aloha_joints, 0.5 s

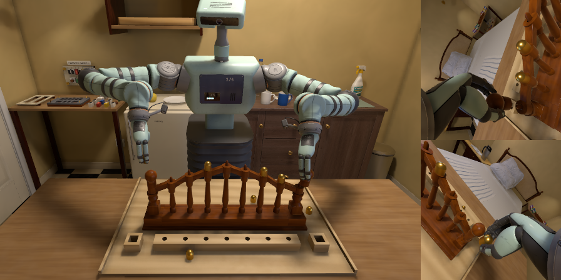R joints 67 80 -55 121 85 -79 79, 500 -252 228, -1 0 -100, 99 11 -1, 14, tips 13 25 104, 20 52 105, 5 50 105. L joints 61 63 -45 109 78 -87 54, 556 229 209, 9 19 -98, -92 39 -1, 31, tips 13 -15 105, 20 -58 105, 5 -59 105. Torso joints 249. Base. Camera 1186 -63 611, -91 1 -42, 1 100 1
[1.059, 1.101, -0.777, 1.898, 1.366, -1.511, 0.951, 0.39, 0.013, -0.015, 0.105, 0.020, -0.058, 0.105, 0.005, -0.059, 0.105, 1.170, 1.395, -0.956, 2.106, 1.489, -1.387, 1.375, 0.17, 0.013, 0.025, 0.104, 0.020, 0.052, 0.105, 0.005, 0.050, 0.105, 0.249, 0.000, 0.000, 0.000]

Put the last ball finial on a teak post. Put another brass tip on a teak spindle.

[1.070, 1.131, -0.790, 1.995, 1.390, -1.597, 1.105, 0.20, 0.013, -0.027, 0.103, 0.020, -0.052, 0.104, 0.005, -0.053, 0.103, 1.258, 1.111, -1.027, 1.970, 1.412, -1.481, 1.450, 0.00, 0.014, 0.035, 0.102, 0.019, 0.046, 0.104, 0.005, 0.046, 0.103, 0.249, 0.000, 0.000, 0.000]
